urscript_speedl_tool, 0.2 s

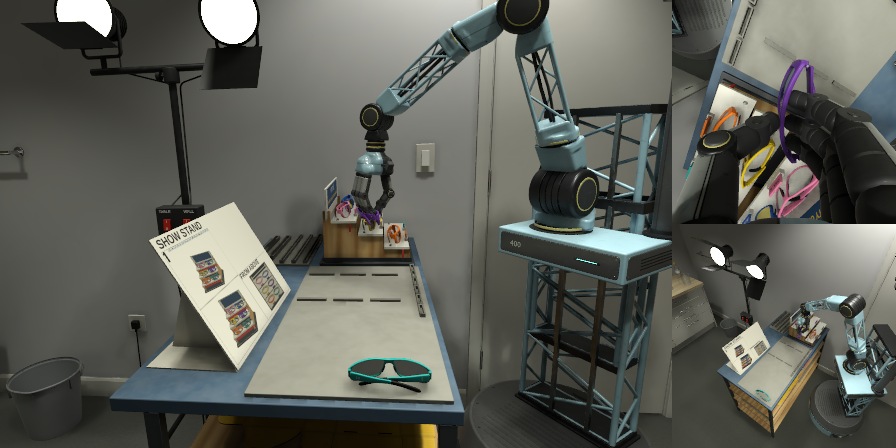R 109 243 1309, -6 100 -2, -94 -6 -34, 3, tips 0 -16 176, 30 12 178, 0 10 177, -30 12 178. Base. Camera 452, -1 22 98, 100 3 0

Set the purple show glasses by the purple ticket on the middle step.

speedl(in_tool([-0.248, -0.114, -0.039, 0.02, -0.04, 0.42]), a=5)
rq_move(255)
set_thumb([0.000, 0.000, 0.000])
set_index([0.000, 0.000, 0.000])
set_middle([0.000, 0.000, 0.000])
set_ring([0.000, 0.000, 0.000])
set_base([0.000, 0.000, 0.00])
